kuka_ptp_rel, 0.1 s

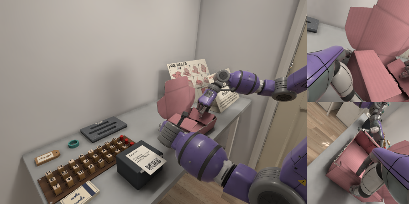R joints 53 33 -33 93 71 -74 -62, 495 -120 50, 17 0 -98, 4 100 1, 18, tips 16 24 124, 15 68 125, 6 45 63, -11 43 56. L joints 33 13 -3 88 64 -62 10, 512 75 41, -12 -82 -55, -99 9 8, 96, tips 15 37 106, 21 -131 110, 4 -135 115, -14 -134 107. Torso joints 461. Base. Camera 177 614 449, 62 -68 -39, -73 -68 1

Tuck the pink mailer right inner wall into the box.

R: GRIP(2.9)
R: SET_thumb({thumb_x 0.6, thumb_y 2.4, thumb_z -0.1})
R: SET_index({index_x 1.0, index_y -4.9, index_z -1.0})
R: SET_middle({middle_x 0.1, middle_y -1.3, middle_z 10.2})
R: SET_ring({ring_x 1.0, ring_y -3.0, ring_z 10.1})
L: PTP_REL {A1 0.23, A2 -0.06, A3 -0.06, A4 -0.30, A5 -0.02, A6 0.04, A7 -0.06}
L: GRIP(95.7)
L: SET_thumb({thumb_x 0.0, thumb_y -1.0, thumb_z 2.0})
L: SET_index({index_x -0.2, index_y -1.2, index_z -1.9})
